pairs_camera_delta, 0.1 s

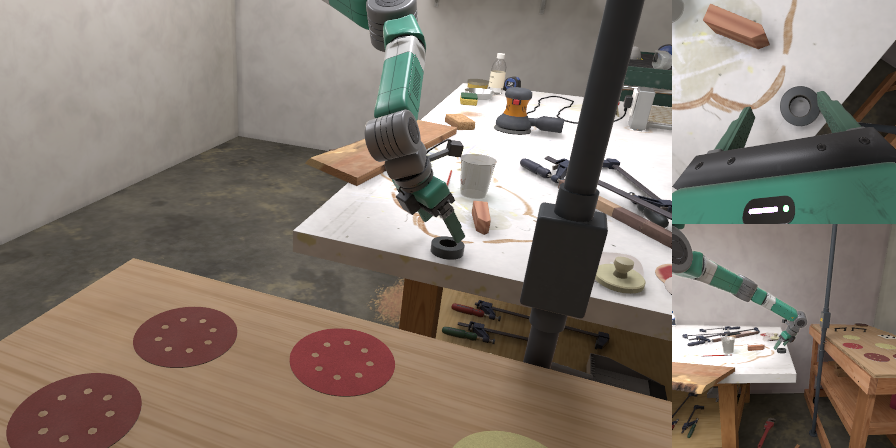R 198 1 1062, 47 65 60, 47 39 -79, 88. Base. Camera 1325, 5 -91 -42

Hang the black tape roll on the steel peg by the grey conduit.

position x=+5 y=+4 z=-9
